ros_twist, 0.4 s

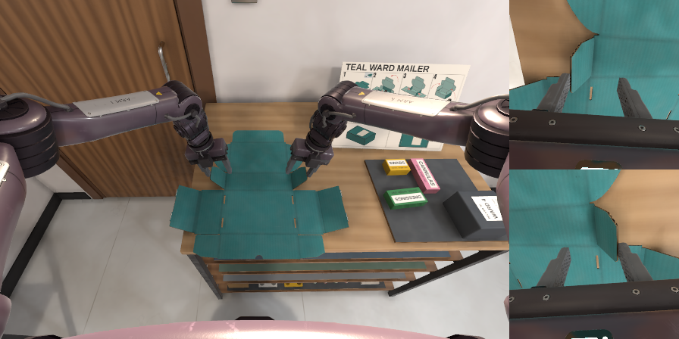R 583 -142 79, 0 22 -98, -1 -98 -22, 62. L 585 115 79, 1 -22 -98, 0 -98 22, 61. Base. Head 0 53. Camera 129 0 687, 60 0 -80, 0 -100 0

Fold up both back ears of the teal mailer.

right_twist: {linear: {x: -0.002, y: 0.082, z: 0.002}, angular: {x: 0.46, y: 0.00, z: -0.01}}
right_gripper: {position: 0.050}
left_twist: {linear: {x: -0.002, y: -0.083, z: -0.001}, angular: {x: -0.47, y: 0.02, z: -0.02}}
left_gripper: {position: 0.050}
cmd_vel: {linear: {x: 0.000, y: 0.000}, angular: {z: 0.000}}
head: {pan: 0.00, tilt: 0.00}
